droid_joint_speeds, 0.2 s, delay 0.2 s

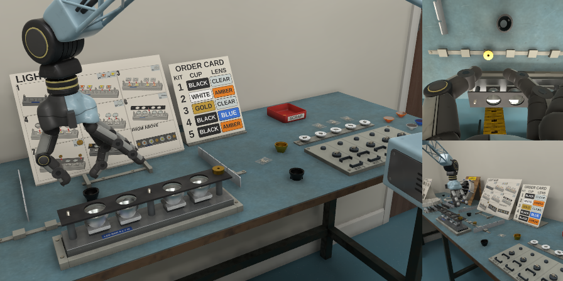R joints -65 57 -18 68 18 58 128, 544 690 917, 0 -1 -100, 11 -99 1, 38, tips 0 -32 175, 30 125 157, 0 29 178, -30 124 157. Torso joints 524. Base. Camera -289 663 1308, 88 -28 -39, -32 -95 -4

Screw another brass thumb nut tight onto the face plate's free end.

[0.02, 0.14, 0.03, -0.01, 0.02, -0.13, -0.02, 0.75, 0.000, 0.000, 0.000, 0.000, 0.000, 0.000, 0.000, 0.000, 0.000, 0.000, 0.000, 0.000, 0.000, 0.000, 0.000, 0.00]
